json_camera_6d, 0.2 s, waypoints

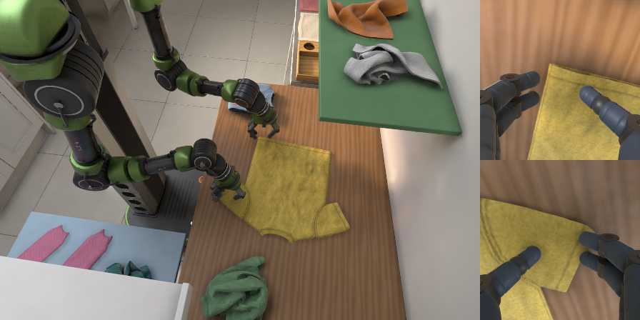R -41 123 1013, 0 51 86, -93 -33 19, 39, tips 0 -29 145, 12 28 147, -12 28 147. L 90 -101 1134, 0 51 86, 100 8 -5, 41, tips 0 29 146, 12 -29 147, -12 -29 147. Base. Camera 1766, 0 -51 -86
{"right": {"position": [-0.041, 0.123, 1.013], "rotation": [-0.378, 0.793, -0.478, -0.926, -0.326, 0.191], "gripper": 0.039, "thumb": [0.000, -0.029, 0.145], "index": [0.012, 0.028, 0.147], "middle": [-0.012, 0.028, 0.147]}, "left": {"position": [0.090, -0.101, 1.134], "rotation": [0.094, -0.855, 0.510, 0.996, 0.082, -0.046], "gripper": 0.041, "thumb": [0.000, 0.029, 0.146], "index": [0.012, -0.029, 0.147], "middle": [-0.012, -0.029, 0.147]}, "base": [0.000, 0.000, 0.000]}

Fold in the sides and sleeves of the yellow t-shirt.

{"right": {"position": [-0.041, 0.126, 1.021], "rotation": [-0.374, 0.794, -0.478, -0.927, -0.323, 0.189], "gripper": 0.039, "thumb": [0.000, -0.029, 0.145], "index": [0.012, 0.027, 0.147], "middle": [-0.012, 0.027, 0.147]}, "left": {"position": [0.090, -0.086, 1.147], "rotation": [0.112, -0.851, 0.513, 0.994, 0.097, -0.057], "gripper": 0.040, "thumb": [0.000, 0.029, 0.146], "index": [0.012, -0.028, 0.147], "middle": [-0.012, -0.028, 0.147]}, "base": [0.000, 0.000, 0.000]}
